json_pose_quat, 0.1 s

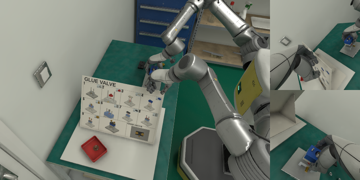R 608 -135 113, -1 10 -100, 100 0 -1, 37, tips 14 23 134, 25 76 135, 7 76 135, -12 76 131. L 551 171 317, 0 0 -100, -95 30 0, 24, tips 15 -30 134, 25 -71 135, 6 -71 135, -11 -72 131. Base. Camera 537 730 963, 13 -63 -77, -97 -23 2
{"right": {"position": [0.608, -0.135, 0.113], "rotation": [0.038, -0.706, -0.706, -0.030], "gripper": 0.037, "thumb": [0.014, 0.023, 0.134], "index": [0.025, 0.076, 0.135], "middle": [0.007, 0.076, 0.135], "ring": [-0.012, 0.076, 0.131]}, "left": {"position": [0.551, 0.171, 0.317], "rotation": [0.002, -0.590, 0.808, 0.001], "gripper": 0.024, "thumb": [0.015, -0.030, 0.134], "index": [0.025, -0.071, 0.135], "middle": [0.006, -0.071, 0.135], "ring": [-0.011, -0.072, 0.131]}, "base": [0.000, 0.000, 0.000]}

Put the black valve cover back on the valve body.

{"right": {"position": [0.607, -0.135, 0.108], "gripper": 0.022, "thumb": [0.014, 0.046, 0.128], "index": [0.024, 0.064, 0.132], "middle": [0.007, 0.070, 0.133], "ring": [-0.012, 0.072, 0.130]}, "left": {"thumb": [0.016, -0.030, 0.134]}}
